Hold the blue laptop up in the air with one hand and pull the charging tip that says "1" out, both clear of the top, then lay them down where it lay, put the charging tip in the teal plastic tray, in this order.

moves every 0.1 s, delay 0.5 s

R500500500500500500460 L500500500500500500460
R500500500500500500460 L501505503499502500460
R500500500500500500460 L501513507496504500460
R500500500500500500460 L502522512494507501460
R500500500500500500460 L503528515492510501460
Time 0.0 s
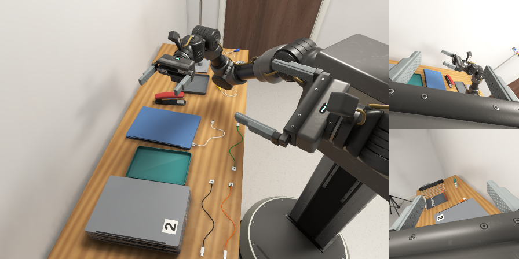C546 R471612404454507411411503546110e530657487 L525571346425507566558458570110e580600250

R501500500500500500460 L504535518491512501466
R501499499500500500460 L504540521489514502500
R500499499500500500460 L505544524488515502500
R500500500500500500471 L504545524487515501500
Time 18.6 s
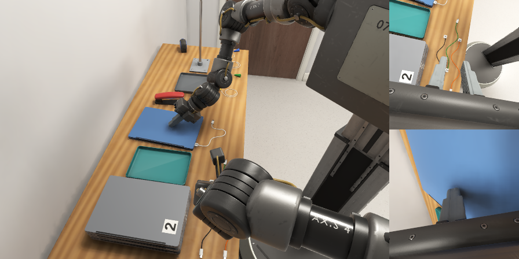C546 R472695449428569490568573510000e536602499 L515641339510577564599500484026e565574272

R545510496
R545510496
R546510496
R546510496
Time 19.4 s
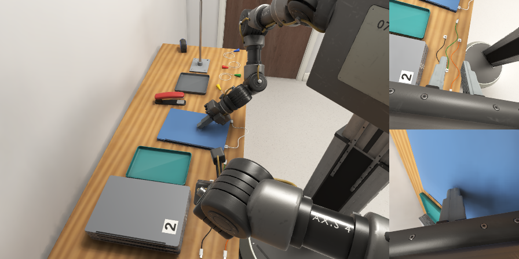C546 R502695446427568490567574510000e555609502 L515641339510577564599500484026e565574272

R546510496
R539510497
R529509497
R518509498
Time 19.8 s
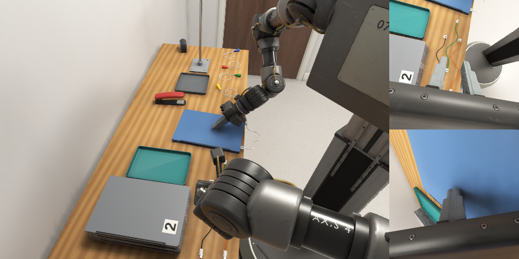C546 R518695445427568490567574510000e568612501 L515641339510577564599500484026e565574272

hold
hold
hold
hold
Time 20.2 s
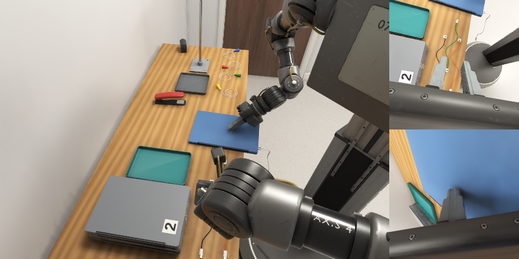C546 R535695444428568490567573510000e581613500 L515641339510577564599500484026e565574272

hold
hold
hold
hold
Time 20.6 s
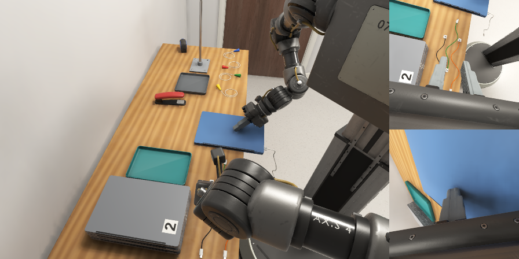C546 R539695443428568490568573510000e584613500 L515641339510577564599500484026e565574272

hold
hold
hold
hold
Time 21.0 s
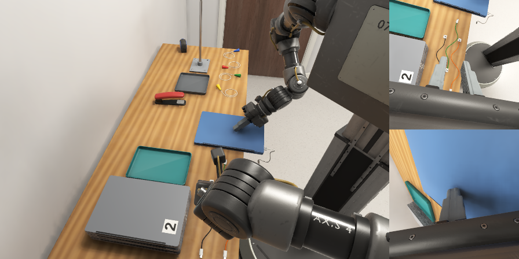C546 R539695443428568490568573510000e584613500 L515641339510577564599500484026e565574272

hold
hold
hold
hold
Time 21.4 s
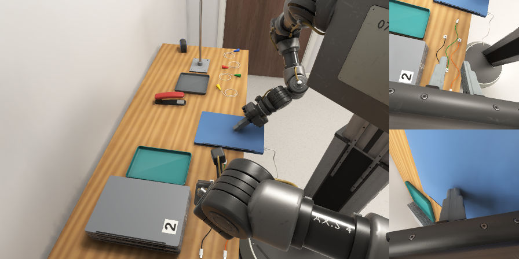C546 R539695443428569490568573510000e584613500 L515641339510577564599500484026e565574272

hold
hold
hold
hold
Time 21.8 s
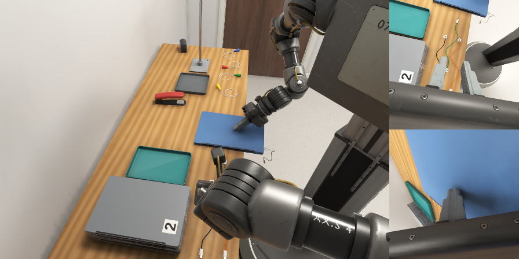C546 R539695443428569490568573510000e584613500 L515641339510577564599500484026e565574272

hold
hold
hold
hold
